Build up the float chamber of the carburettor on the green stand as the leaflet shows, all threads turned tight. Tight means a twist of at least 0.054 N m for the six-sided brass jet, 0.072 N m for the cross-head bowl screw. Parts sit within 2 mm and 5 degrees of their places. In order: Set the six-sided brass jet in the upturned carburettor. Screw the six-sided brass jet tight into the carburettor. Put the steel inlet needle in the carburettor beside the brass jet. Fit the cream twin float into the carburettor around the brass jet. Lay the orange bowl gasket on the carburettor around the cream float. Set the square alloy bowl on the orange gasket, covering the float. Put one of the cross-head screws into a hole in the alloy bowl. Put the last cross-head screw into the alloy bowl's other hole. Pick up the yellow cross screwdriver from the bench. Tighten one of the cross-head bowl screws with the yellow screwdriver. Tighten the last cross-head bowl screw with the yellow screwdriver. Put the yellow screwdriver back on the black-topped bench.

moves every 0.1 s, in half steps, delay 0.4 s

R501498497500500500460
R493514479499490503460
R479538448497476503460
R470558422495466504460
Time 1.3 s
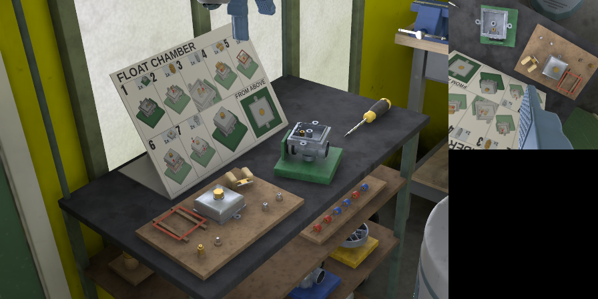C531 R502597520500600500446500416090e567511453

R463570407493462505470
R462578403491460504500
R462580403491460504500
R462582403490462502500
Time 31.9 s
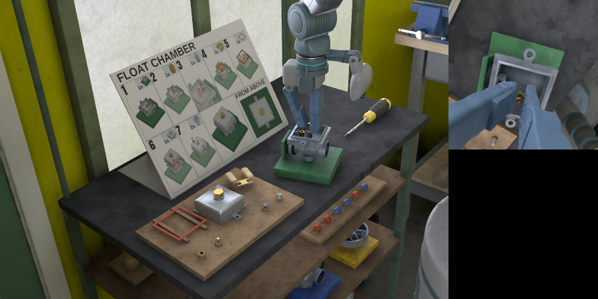C531 R538658533501600500580499440008e569525476

R495498498501618502500
R495498498503618501500
R496498500502618499500
R496498500500618500500
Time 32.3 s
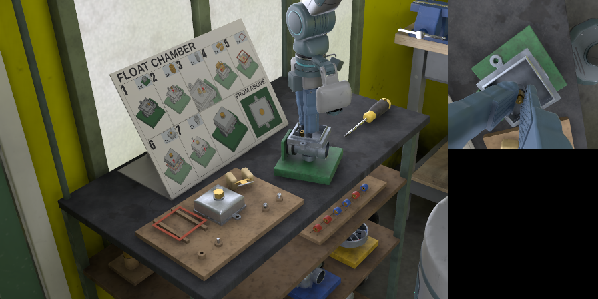C531 R537658532501600500506500400008e569525476

R496498502501618502500
R496498502502618499500
R499498503502618499500
R499498503502618499500
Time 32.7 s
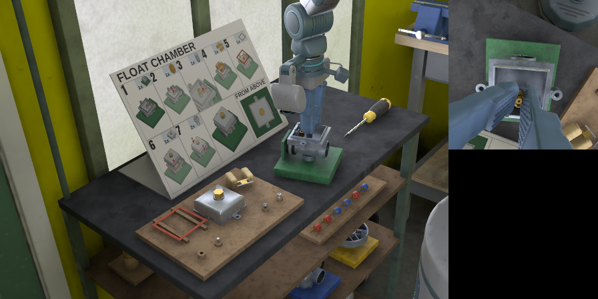C531 R536658533500600499428500431008e568525476

R501496502502618499500
R501496502502618499500
R503496501502618499500
R504496500502618499500
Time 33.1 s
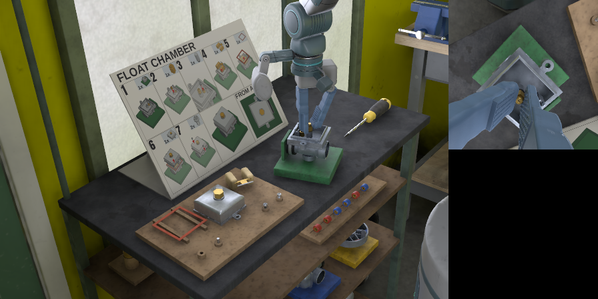C531 R535658534500600500401500511008e568526476

R504496500502618499500
R504496500499618498500
R505496498499616498500
R504496498499594498500
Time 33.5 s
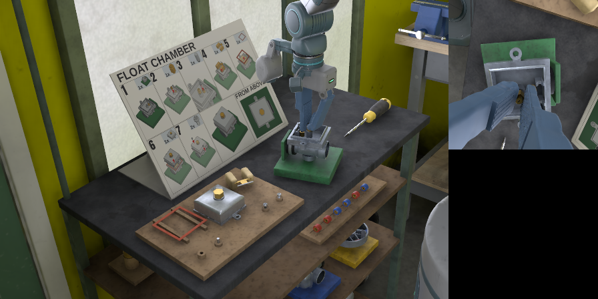C531 R536659535500600500445500583008e569526477

R503496497502568499500
R501496497500536500500
R501496497499512498500
hold
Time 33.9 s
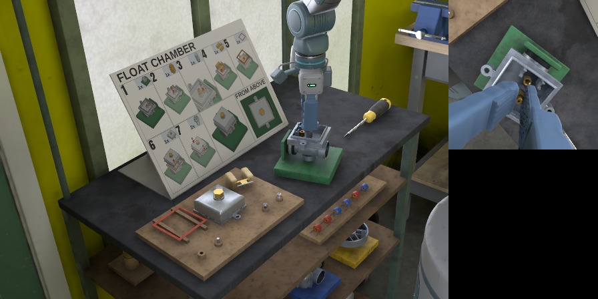C531 R537659535500600500522500598008e569526477

R499496498500500500500
hold
R499496498498500501513
hold
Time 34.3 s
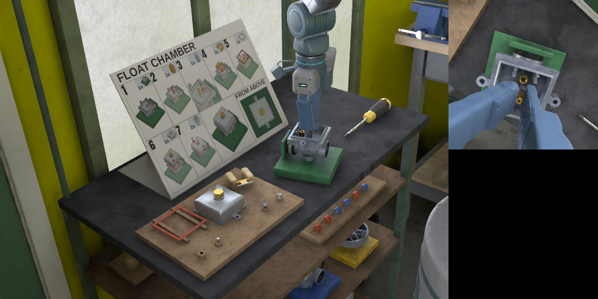C531 R537659535500600500538499593008e569525477

hold
hold
hold
hold
hold
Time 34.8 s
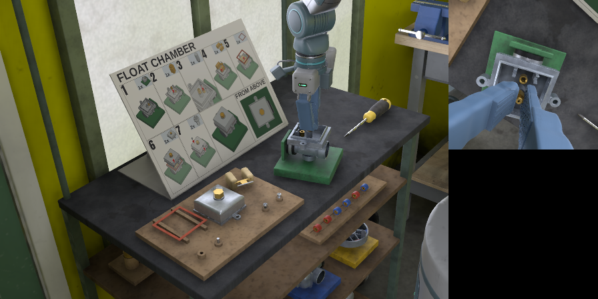C531 R537658535500600500538500593013e569525477

R503492497
R502486499500496500500
R501484502500476500500
R499486503500450500500
R496490500500418500500
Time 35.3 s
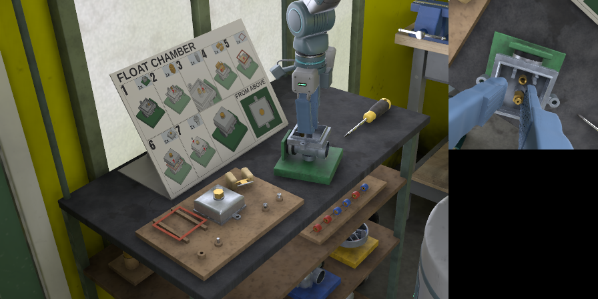C531 R537658535500600500538500593021e569525477

R492494497501394502500
R491496495501384502500
R493496494501382502500
R494496492500382500500
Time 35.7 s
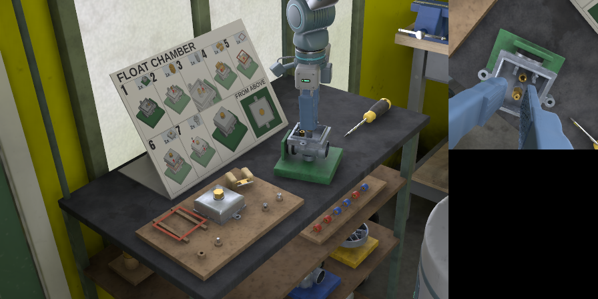C531 R537656536500600499503501600021e570525476

R496498491500382500500
R496498491500382500500
R498498490498382501500
R501496487498382501500
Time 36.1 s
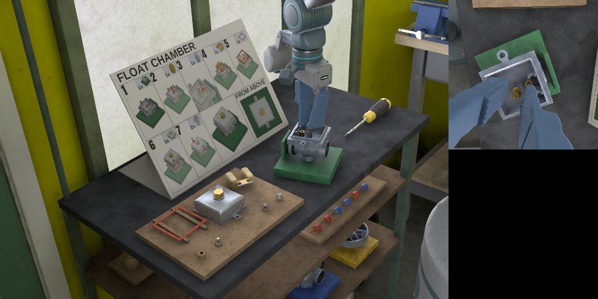C531 R535656535500600500434500575021e569525475

R503496488500382500500
R504496489501382502500
R504498489498382501500
R507498490500382500500
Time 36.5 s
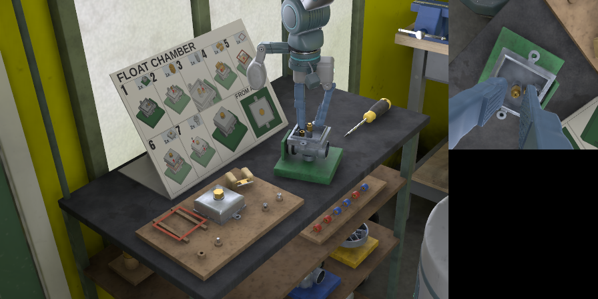C531 R534656534500600500400500497021e568524475

R508498492500382500500
R511498495500382500500
R510498498500382500500
R511496500500382500500
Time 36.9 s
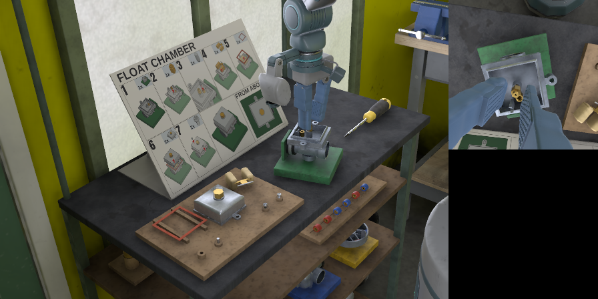C531 R535656532500600500438500422021e569523474

R509496500500382500500
R509498500500382500500
R506498504500382500500
R504496505500382500500
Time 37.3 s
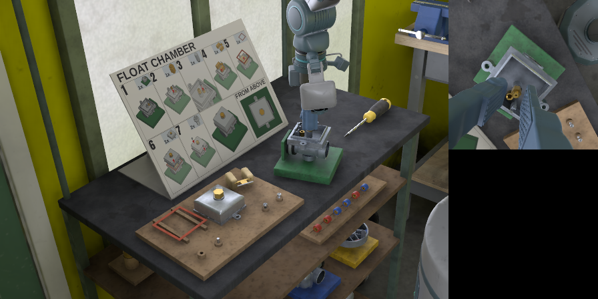C531 R537656532500600500530500405021e570523474

R504496505500386500500
R502498504500406500500
R501498502500432500500
R500498500502462499500
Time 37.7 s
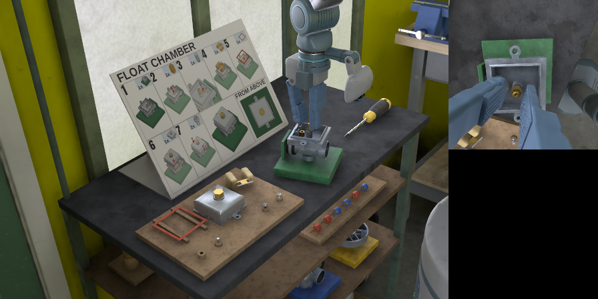C531 R539656533500600500592500462021e571523475

hold
hold
hold
R501504497
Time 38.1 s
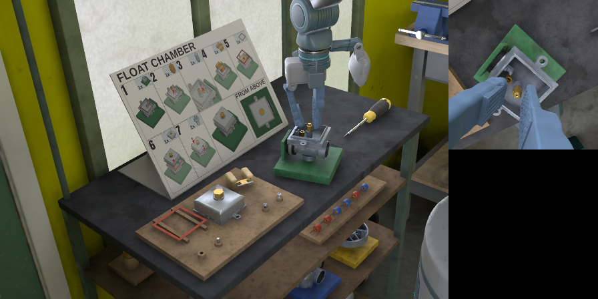C531 R539656534500600499599500512021e571523475

R501508497
R498510496
R498508496
R498504496
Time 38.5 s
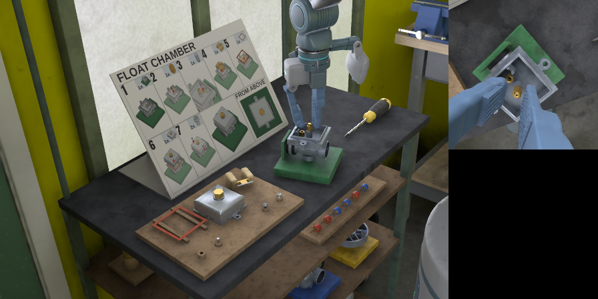C531 R539656534500600500599500514021e570524475

R498500496500500500487
hold
hold
hold
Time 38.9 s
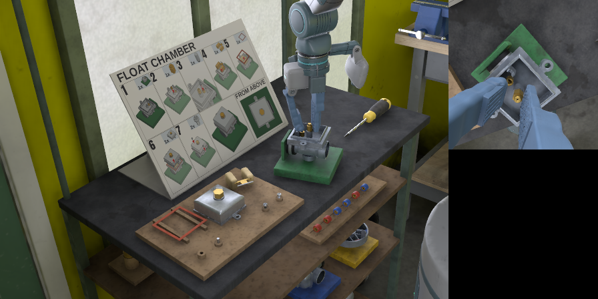C531 R538658534500600500599499514021e570525476

R501498497501504502500
R501498497501524502500
R500498496500550500500
R499498494500582500500
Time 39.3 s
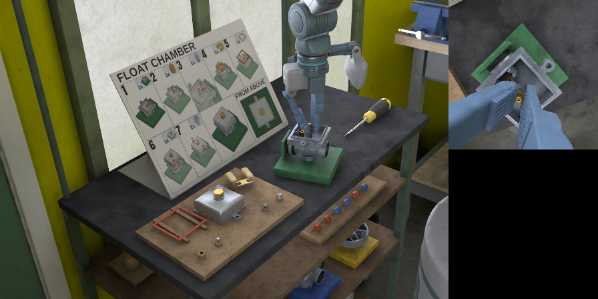C531 R538658534501600500599499514009e569525476

R499498494500606500500
R499498494500616500500
R498498495500618500500
R498498495500618500500
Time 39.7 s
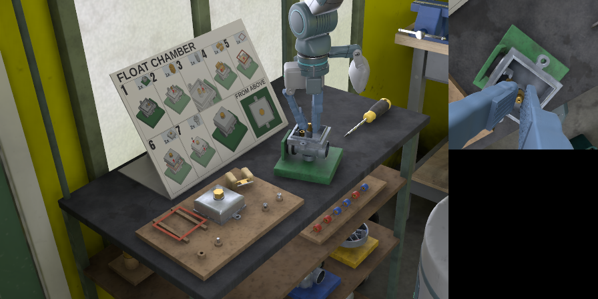C531 R538659533500600500595500469009e570525476

R498498495500618500500
R497496497500618500500
R497496497500618500500
R497496499502618499500
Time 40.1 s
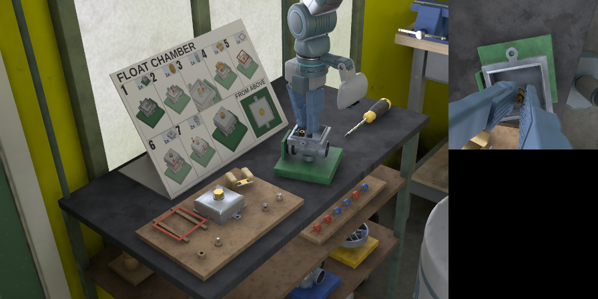C531 R537659532500600500548500412009e569525476

R497496499502620499500
R498496501503620501500
R498496501501618502500
R500496500500618500500
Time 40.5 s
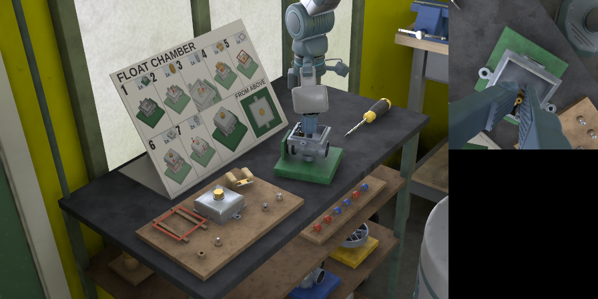C531 R536659533501600500454500411009e569525476

R501496502500618500500
R501496502502618499500
R503496501502618499500
R503496501502618499500
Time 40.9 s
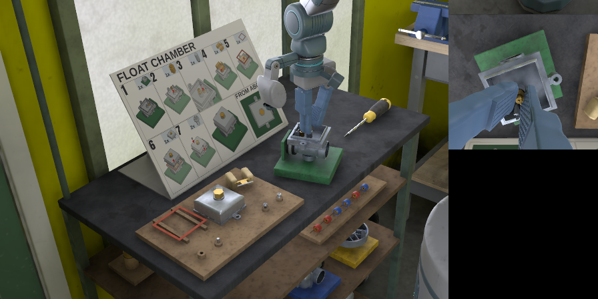C531 R535659533500600499405500469009e568525476

R504496500502618499500
R504496500500618500500
R506496499500618500500
R505496498499618498500
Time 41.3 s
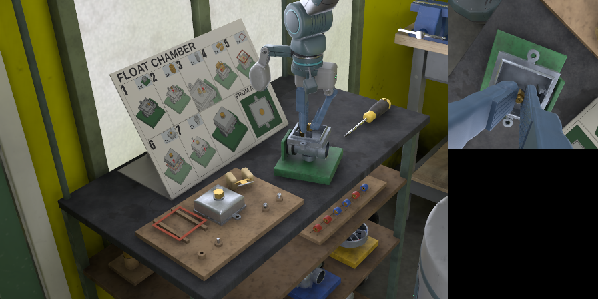C531 R536659534500600500415500552009e569525476

R505496498501614497500
R505496496501594497500
R505496496500568500497
R503496497500538500500
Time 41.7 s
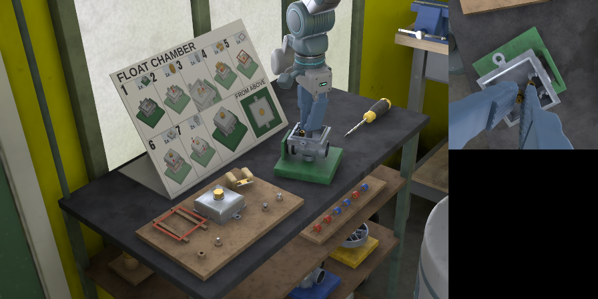C531 R537659535499600500485500599009e569526477

hold
hold
hold
hold
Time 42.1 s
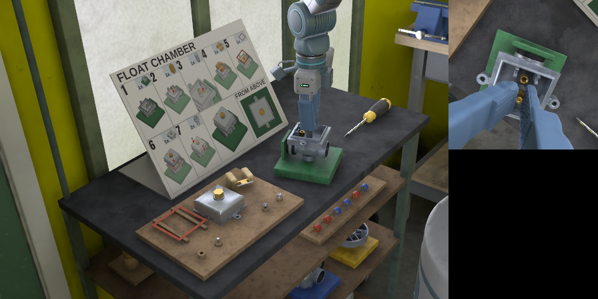C531 R537659535500600500537500593009e569525477

hold
hold
R501496497498500501513
hold
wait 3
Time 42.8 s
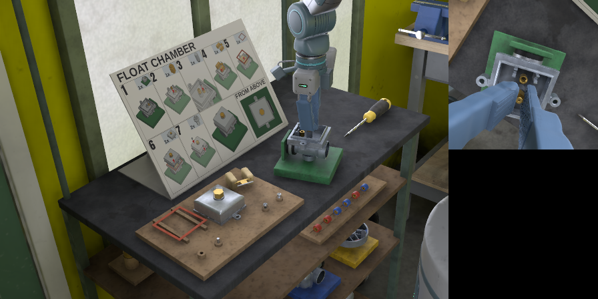C531 R537659535500600501538499593008e569525477

R502492499
R501486502500496500500
R501482502500476500500
R498486501500450500500
R496490500500418500500
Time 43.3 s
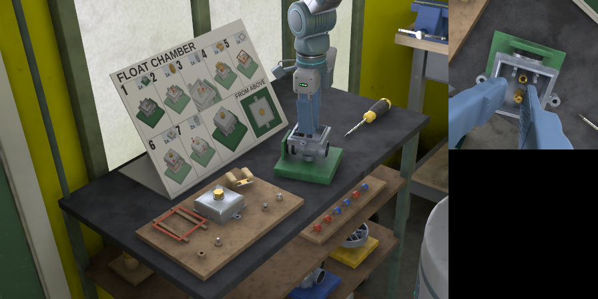C531 R537658535500600500538500593021e570525477

R492494497500394500500
R491496495500384500500
R492498492501382502500
R494498492501382502500
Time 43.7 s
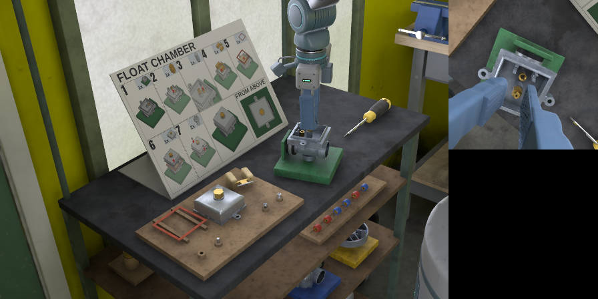C531 R537656536500600500513500599021e570525476

R496498491500382500500
R498496490500382500500
R498496490498382501500
R500496489498382501500
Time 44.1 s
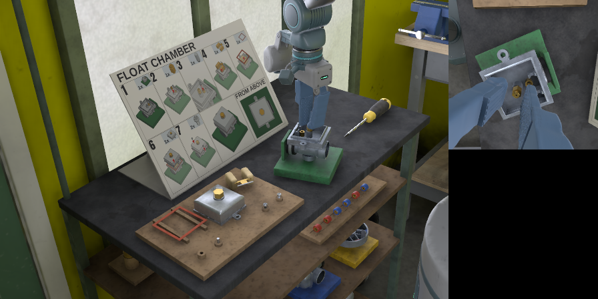C531 R535656535500600500426500567021e569525475

R501498488500382500500
R505498487500382500500
R506498489500382500500
R508498492498382501500
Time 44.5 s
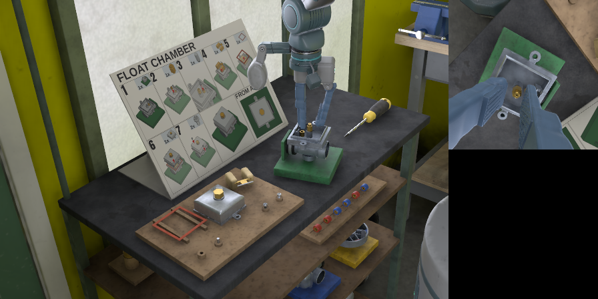C531 R535656533500600500401500487021e569524475

R508498494498382501500
R509496496500382500500
R509496496500382500500
R510496498500382500500
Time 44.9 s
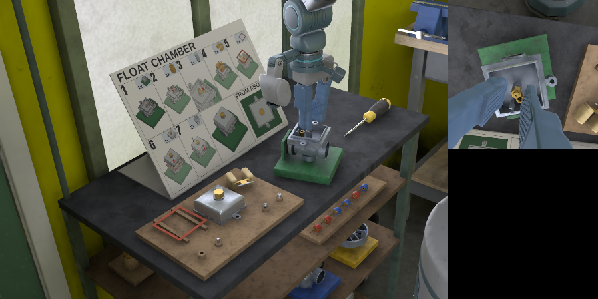C531 R535656532500600500438500422021e569523474

R509498500500382500500
R508498503500382500500
R506498504500382500500
R506496504500382500500
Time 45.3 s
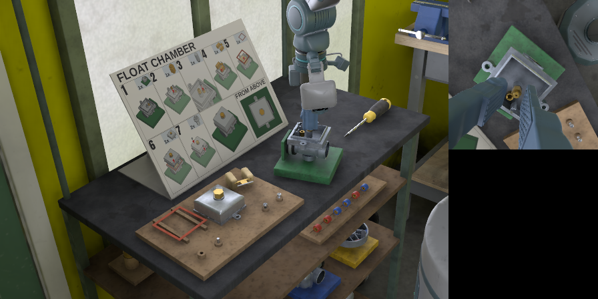C531 R537656531500600500520500402021e570523474

R504496505500386500500
R502498504501406502500
R501498502501432502500
R502498499500464500500
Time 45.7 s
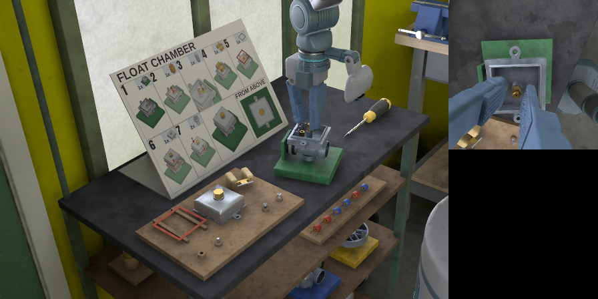C531 R539656533500600500588500452021e571523475

hold
R501498497502498499500
hold
hold
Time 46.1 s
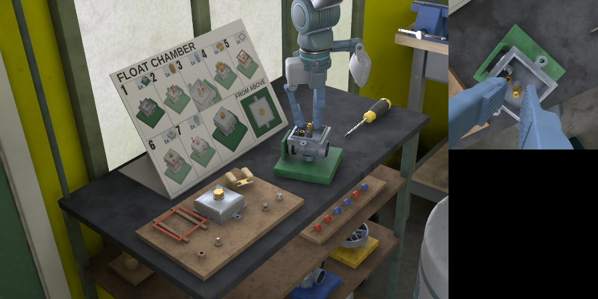C531 R539656534500600500599500512021e571523475

R497502497
R495508498
R497510497
R498508496
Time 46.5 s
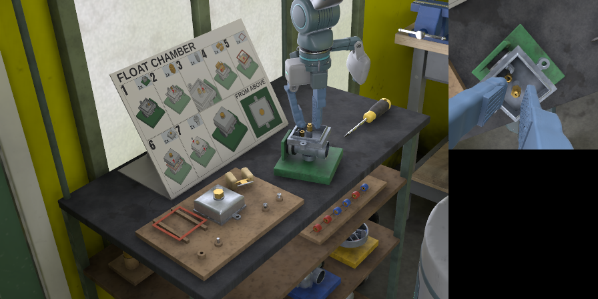C531 R539656534500600500599500514021e571523475

R498502496
R498500496500500500487
hold
hold
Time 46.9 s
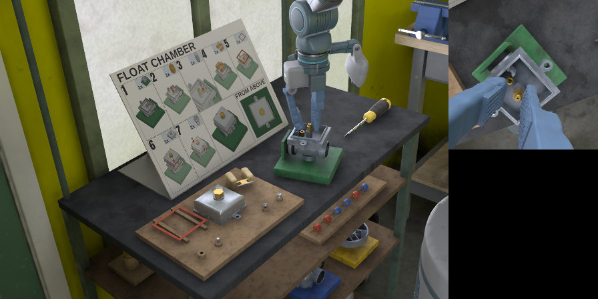C531 R538658534500600500599500514021e570525476

hold
R499498498500504500500
R498500496500524500500
R500502496500548500500
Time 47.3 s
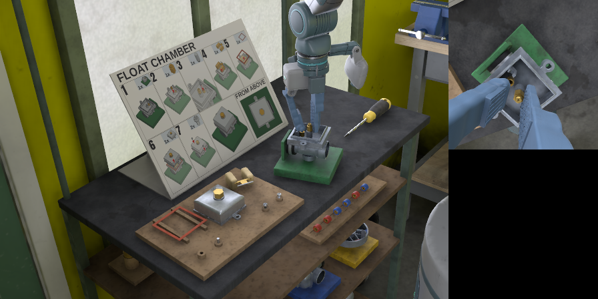C531 R538658534500600500599500514006e570525476

R499504494500576500500
R499504492500598500500
R497504493500610500500
R497504493500612500500
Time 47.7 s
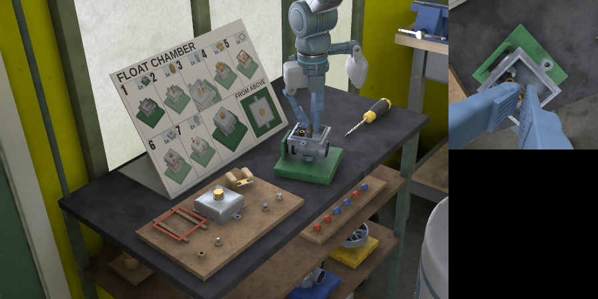C531 R538658534500600500600500503006e570524476

R495504493500612500500
R496504495500612500500
R496504495500612500500
R494504496500612500500
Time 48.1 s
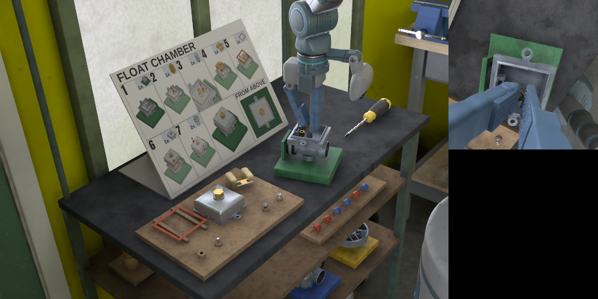C531 R538658533500600500571500429006e570524475

R495504498498610501500
R495504498498610501500
R496504500500612500500
R496504500500612500500
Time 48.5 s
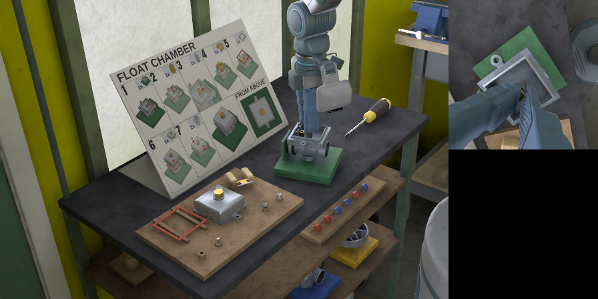C531 R537658532500600501507501400006e569524475

R498504501501612502500
R498504501501612502500
R501504502500612500500
R501504502500608500500
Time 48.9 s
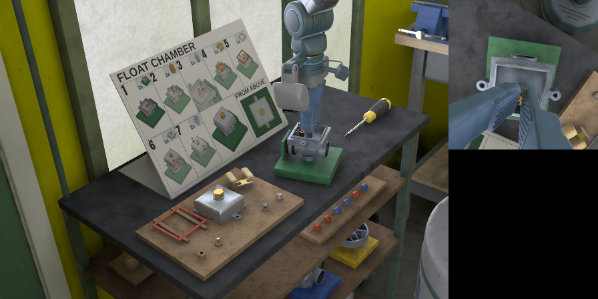C531 R536658533501600500432500426006e568525475

R500504500500588500500
R502504499500564500500
R501504497500536500500
hold
